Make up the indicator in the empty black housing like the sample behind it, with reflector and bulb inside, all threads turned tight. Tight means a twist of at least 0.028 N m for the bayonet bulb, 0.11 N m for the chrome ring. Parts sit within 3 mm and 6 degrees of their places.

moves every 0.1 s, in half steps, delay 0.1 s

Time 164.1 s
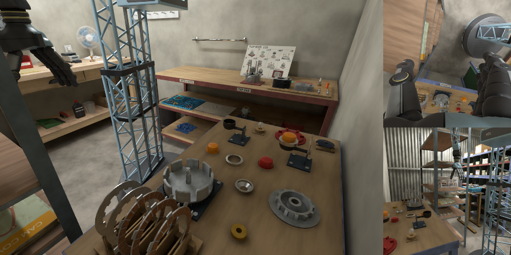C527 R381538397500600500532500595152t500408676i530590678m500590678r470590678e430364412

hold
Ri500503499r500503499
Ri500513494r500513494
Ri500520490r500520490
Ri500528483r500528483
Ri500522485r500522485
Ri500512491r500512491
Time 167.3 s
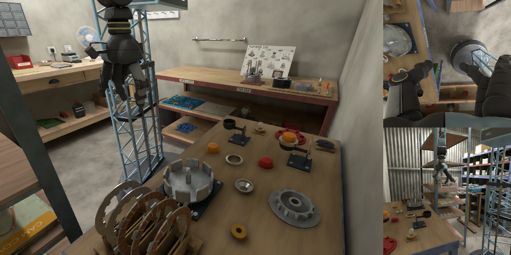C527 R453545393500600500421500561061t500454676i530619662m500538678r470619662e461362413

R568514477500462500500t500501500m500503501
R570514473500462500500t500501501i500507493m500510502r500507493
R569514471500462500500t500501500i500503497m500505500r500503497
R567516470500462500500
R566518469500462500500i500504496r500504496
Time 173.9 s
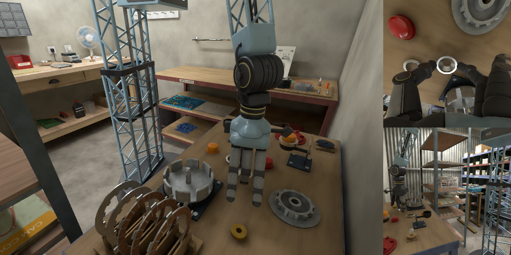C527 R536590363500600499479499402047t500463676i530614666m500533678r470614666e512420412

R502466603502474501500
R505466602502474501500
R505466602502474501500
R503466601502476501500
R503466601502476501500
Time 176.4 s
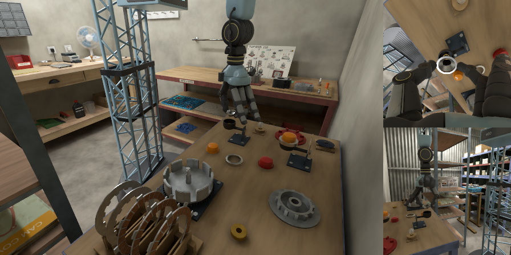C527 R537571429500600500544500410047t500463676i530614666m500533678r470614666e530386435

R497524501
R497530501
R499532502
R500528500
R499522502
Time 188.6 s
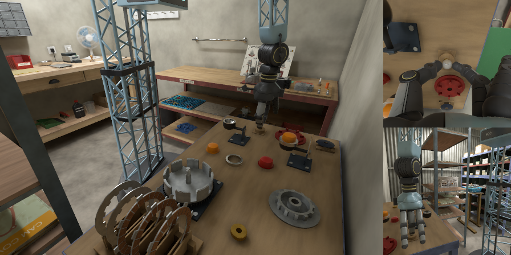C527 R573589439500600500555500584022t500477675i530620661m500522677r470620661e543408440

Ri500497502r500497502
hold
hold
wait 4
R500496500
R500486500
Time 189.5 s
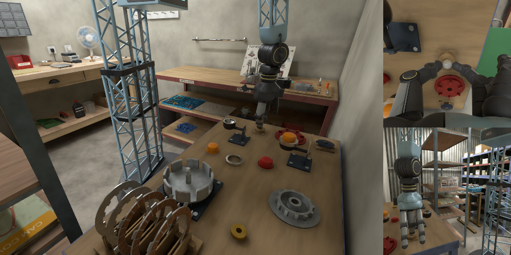C527 R573589439500600500555500584021t500477676i530616664m500522677r470616664e543408440

R497472501
R488450497500492500500
R474432494500482500500
R447432486500470500500
R421444480500464500500
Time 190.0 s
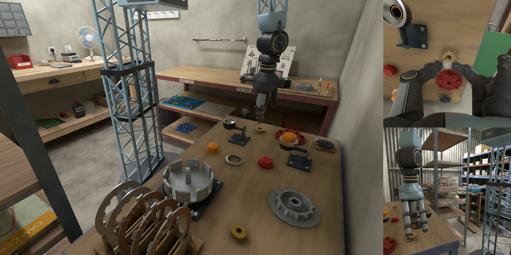C527 R570577438501600499548500588021t500477676i530616664m500522677r470616664e540399440

R402460473501460503500
R398470472501460503500
R400478473500460500500
R409484477500462500500
R428490484499462502500
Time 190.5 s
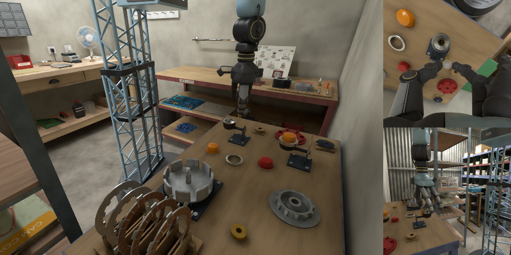C527 R545568431501600500514500599021t500477676i530616664m500522677r470616664e532385437

R445498485499462502500
R471506491499472502500
R492512498499484502500
R502510501
R502506501499498502500
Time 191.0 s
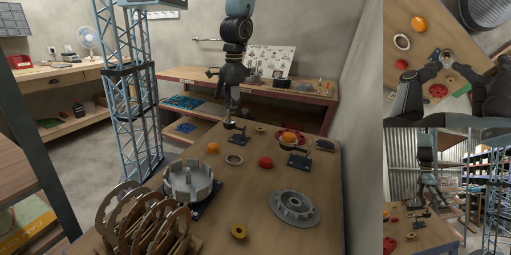C527 R536569429501600500489500599021t500477676i530616664m500522677r470616664e537385443

hold
R502500501
hold
hold
hold
R502506501
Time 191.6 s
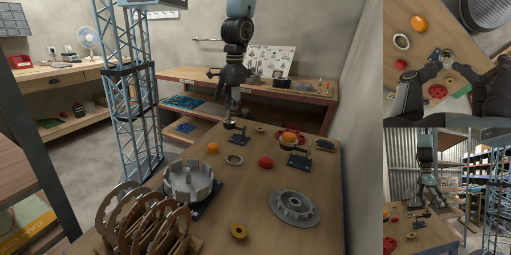C527 R536570429500600499489501599021t500477676i530616664m500522677r470616664e538386443

R504514502
R504524502
R504528500501498498500
R500528500
R498522499500500500500
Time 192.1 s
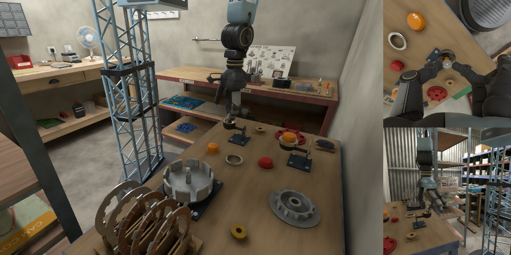C527 R537575429501600500488500599021t500477676i530616664m500522677r470616664e541390445

R500514500
R503508499
hold
hold
hold
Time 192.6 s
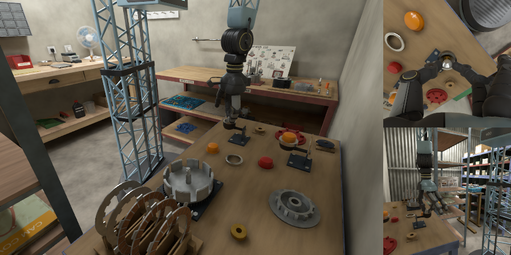C527 R537577429500600500488500599021t500477676i530616664m500522677r470616664e543394445

hold
R497500501500496500500m500498500
R497500501500494500500t500501500m500499500
R498498499500492500500t500499500m500501500
R498498499500490500500
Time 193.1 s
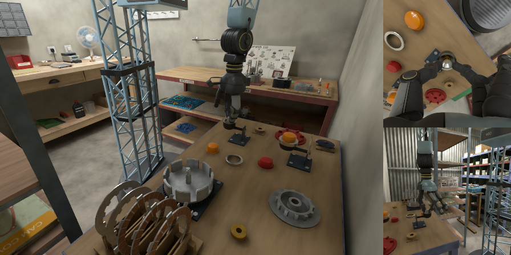C527 R537577429500600500486500599022t500477676i530616664m500522678r470616664e544394446

R500498500500492500500t500498500m500501500
Rt500497500i500502499m500502500r500502499
Ri500505496m500501500r500505496
Ri500506495m500501500r500506495
Rt500502500i500507494m500499500r500507494
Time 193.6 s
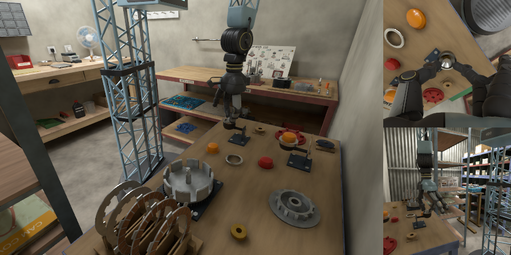C527 R537577429500600500481500598026t500474676i530619662m500524678r470619662e544394447

R500500500500504500500t500505500m500496500
R500500500500508500500
R498500499500514500500t500505500m500496500
R498500499500522500500t500505500m500496500
R498500499500544500500t500500499m500496501
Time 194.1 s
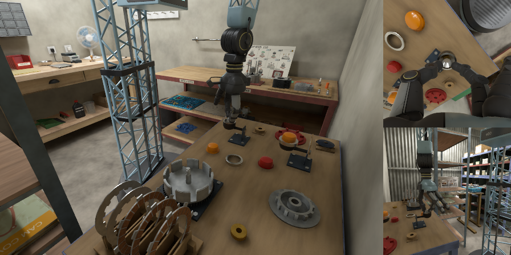C527 R537577429500600500489500599018t500478676i530625657m500520678r470625657e543394446

R500500500500566500500t500501499m500499500
R500500500500582500500t500504498i500498502m500495498r500498502
R498500499500590500500t500508498i500493506m500492496r500493506
R498500499500594500500t500508498m500491497
R499500502501594498500i500492506m500491497r500492506
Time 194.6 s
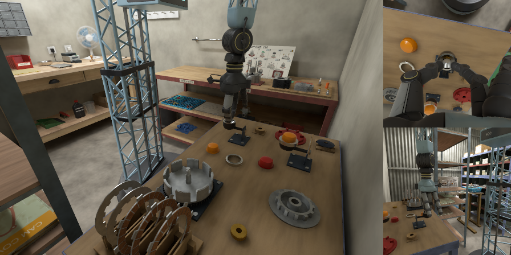C527 R536577429500600499552501585015t500480676i530621660m500518678r470621660e538393440

R499500502501594498500i500492506r500492506
R499500502500594500500i500492506r500492506
R499500502500592500500i500492505r500492505
R499500502500592500500i500492505r500492505
R499498502501592498500i500492505r500492505
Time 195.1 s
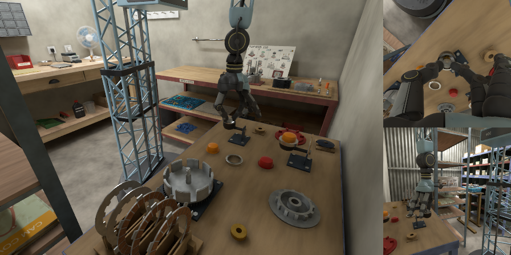C527 R536577429500600499599501517014t500480676i530609669m500518678r470609669e535393436

R499500502501592498500i500492505r500492505
R500500500500584500500t500507498i500492504m500491497r500492504
R500502500500570500500
R500502500500552500500
R500502500500534500500i500496501r500496501
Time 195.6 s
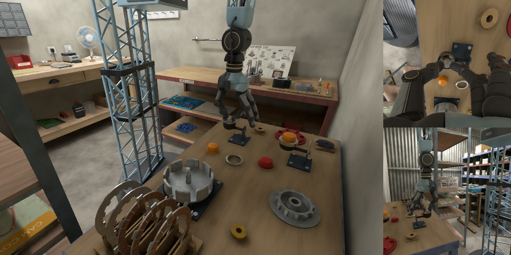C527 R536577429499600499584500446012t500482675i530598675m500517677r470598675e533392435

R500502500500516500500
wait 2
Rt500504499m500493498
R500500500t500501499m500498499
Rt500499500m500501500
R500496500
R500486500t500499500m500501500
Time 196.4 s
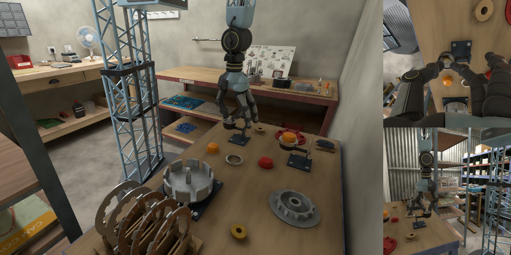C527 R536577429499600500577500437013t500481675i530594676m500517677r470594676e532392434

R497478496t500499500m500501500
R482478478500492500500t500496500i500510495m500504500r500510495
R462488453500482500500t500492500i500516492m500508500r500516491
R444506431500470500500t500489500i500522488m500511500r500522488
R437526424502464501500t500488500i500516490m500512500r500516490
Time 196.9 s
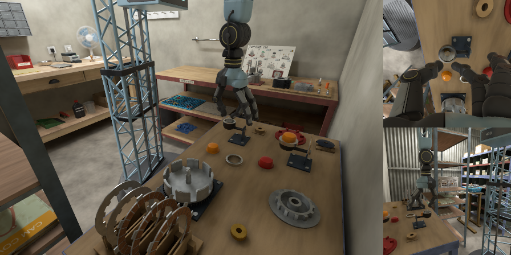C527 R533573425499600499581500442020t500478676i530602672m500521677r470602672e528388432

R440536425500462500500t500488500i500513490m500511500r500512491
R447538430500462500500i500506495r500507494
R462540444500462500500i500505495r500510491
R476538458500464500500i500505496r500509492
R489528477498474499500i500505496r500505496
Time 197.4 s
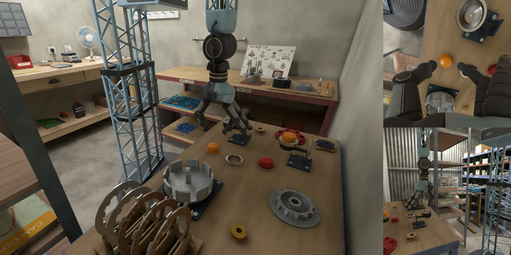C527 R519581407499600500596501472048t500463676i530620661m500535677r470620661e512397416

R496518489498486499500r500504496
R500508496500494500500r500502498
R502504496500496500500
hold
hold
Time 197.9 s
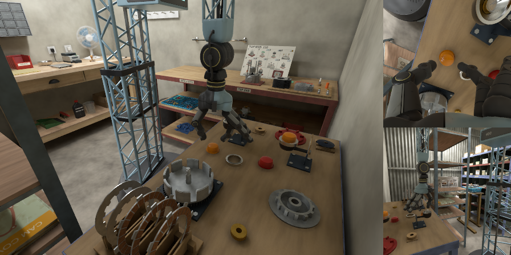C527 R517586403500600500599500486050t500463676i530624657m500536677r470625657e510402413

R499500502
hold
hold
hold
R500508500
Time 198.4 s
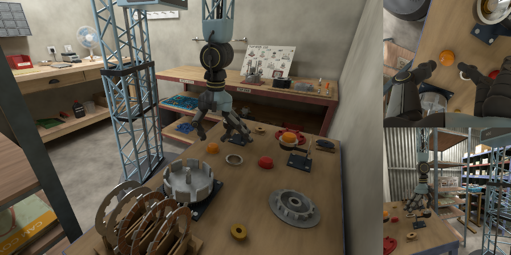C527 R517586403500600500599500486050t500463676i530625657m500536677r470625657e510402413

R498516499
R499528497
R501532498
R500530500
R500524500
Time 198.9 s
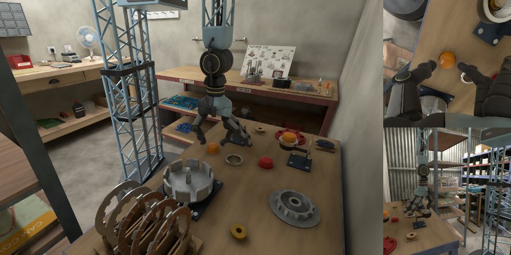C527 R517591402500600500599500486050t500463676i530625657m500536677r470625657e510407412

R500516500
R501508498
hold
hold
R499500502
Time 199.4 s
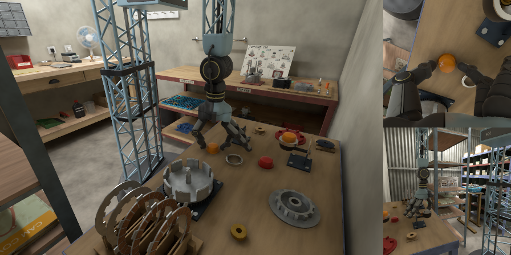C527 R517595402500600500599500486050t500463676i530625657m500536677r470625657e511410412

hold
Rt500501500m500499500
Rt500505500m500496500
Rt500508500m500492500
Rt500505500m500491500
Rt500504500m500496500
Rt500501500m500499500
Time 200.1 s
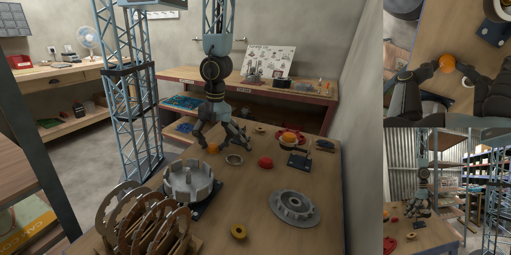C527 R517595402500600500599500486039t500467676i530625657m500530678r470625657e511410412

Rt500503499i500497503m500498499r500495504
Ri500494505m500497499r500493506
Rt500504499i500494505m500496499r500493506
Ri500495504r500492506
Ri500495504
Ri500495504r500495504
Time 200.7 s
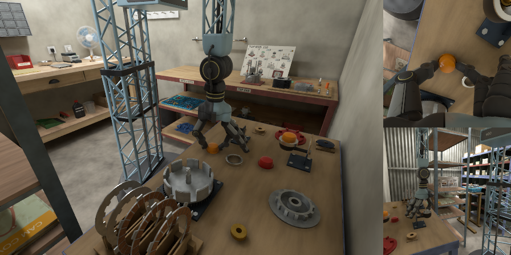C527 R517595402500600500599500486038t500468676i530618663m500530678r470616664e511410412

Rr500496503
R500496500
R500486500
R500472500
R503446504
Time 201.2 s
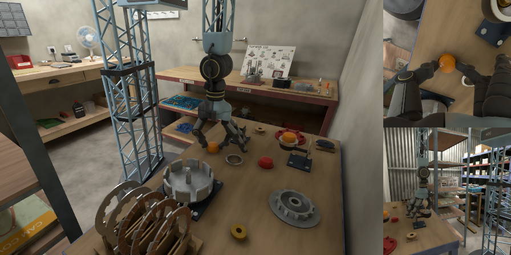C527 R517593403500600500599500486038t500468676i530614666m500530678r470611668e511409412

R506424510
R518412526
R531416546
R546432566
R555452579
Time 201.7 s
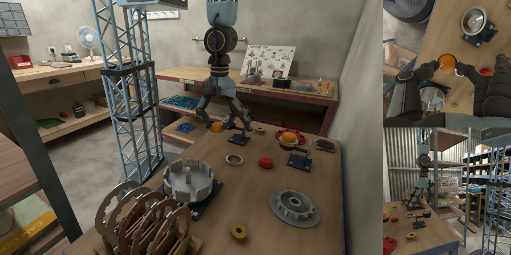C527 R522574409500600499599500486038t500468676i530614666m500530678r470611668e513391418

R557468580
R554480577
R545490563
R536498546
R520506523
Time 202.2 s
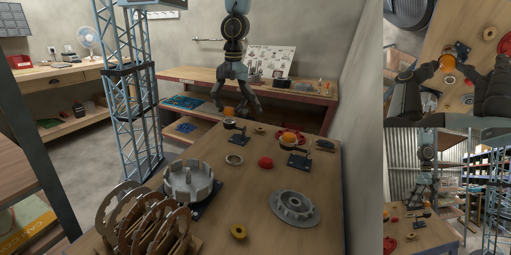C527 R535567428500600499599500486038t500468676i530614666m500530678r470611668e528383435

R506512505
R499510497
R499506497
hold
hold
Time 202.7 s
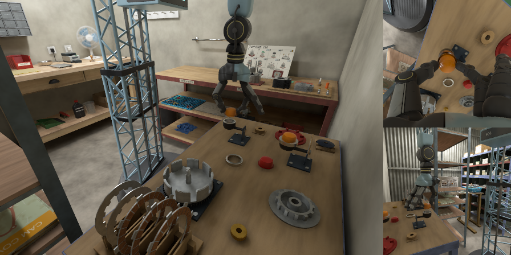C527 R537569429500600500599500486038t500468676i530614666m500530678r470611668e531385436

R499500497
hold
hold
hold
R496508498507500499500
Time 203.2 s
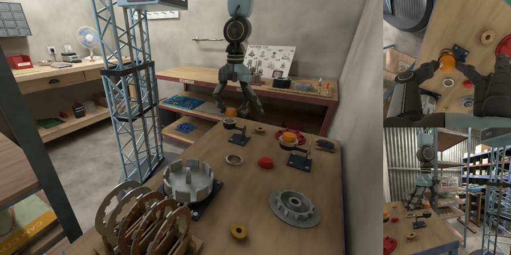C527 R537569429500600500599500486038t500468676i530614666m500530678r470611668e531385436

R495518496516500499500
R492526489521500497500
R494526490520500496500
R497522496513500495500
R501514498508500497500
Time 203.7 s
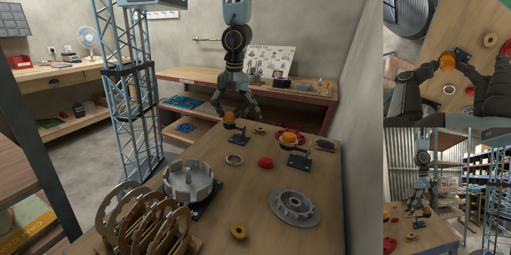C527 R536574428501599513599500486038t500468676i530614666m500530678r470611668e516391421

R499508497
hold
R498502499496502500500
R500502500490502502500
R503504504486500502500
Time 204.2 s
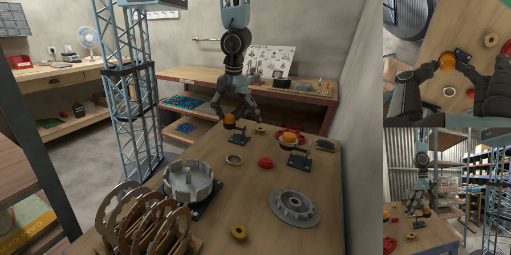C527 R535576427502599513599500485038t500469676i530614666m500530678r470611668e512394417

R502504505483498503500
R499504506483500503500
R502504505485500504500
R502502505490500502500
R500502504
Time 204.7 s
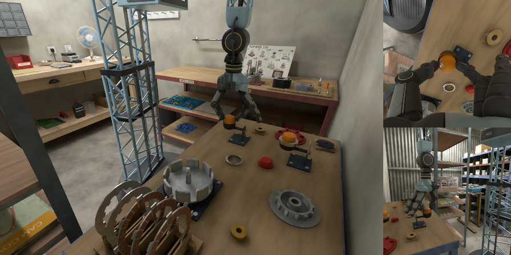C527 R536577428500600501599500485038t500469676i530614666m500530678r470611668e530392432

hold
hold
hold
R502500501t500501500
R500498500m500499500
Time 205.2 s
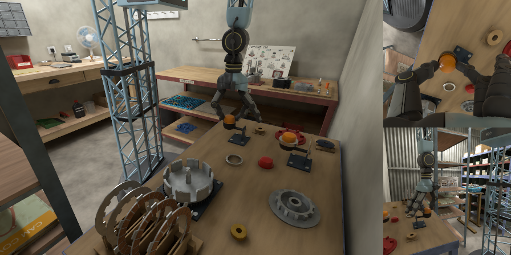C527 R536577429500600500599500485038t500469675i530614666m500530678r470611668e533392435

Rt500499500m500501500
R500494500
R500484500t500499500m500501500
R500476496500498500500t500499500m500501500
R498476472500490500500t500496500i500501499m500503500r500501499
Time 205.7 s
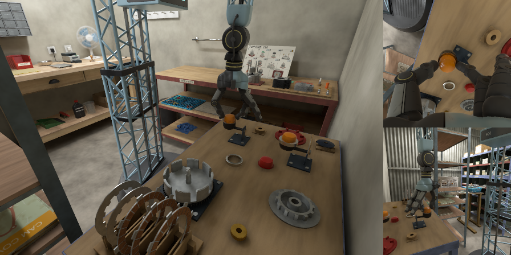C527 R536575429500600500599500486041t500468676i530614666m500532678r470611668e532391435

R493484444500482500500t500492500i500506496m500507500r500507495
R489506415500472500500t500489500i500508493m500510500r500510492
R487526401500464500500t500490500i500508493r500510492
R490538396500462500500i500506495r500507494
R490538396500462500500i500504497r500505496
